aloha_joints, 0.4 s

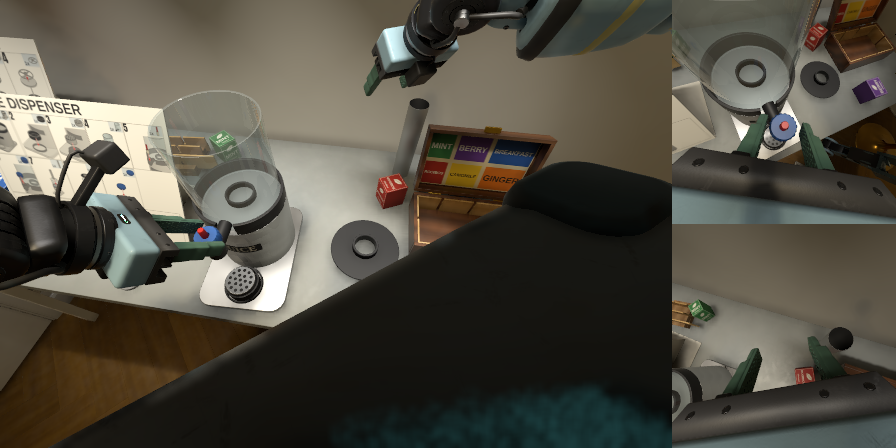R joints 148 67 -119 118 -107 68 62, 536 -351 280, 58 -6 -81, -12 -99 -1, 65. L joints 140 39 -121 128 -94 29 19, 417 41 215, 20 -60 -78, -95 -32 0, 45. Torso joints 442. Base. Camera 155 -34 542, 49 -26 -83, -48 -88 0
[2.438, 0.688, -2.110, 2.238, -1.632, 0.515, 0.335, 0.41, 2.583, 1.161, -2.080, 2.068, -1.867, 1.181, 1.078, 0.59, 0.442, 0.000, 0.000, 0.000]

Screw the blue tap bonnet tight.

[2.368, 0.639, -2.000, 2.358, -2.105, 0.815, 1.147, 0.41, 2.581, 1.161, -2.081, 2.068, -1.869, 1.179, 1.080, 0.59, 0.443, 0.000, 0.000, 0.000]
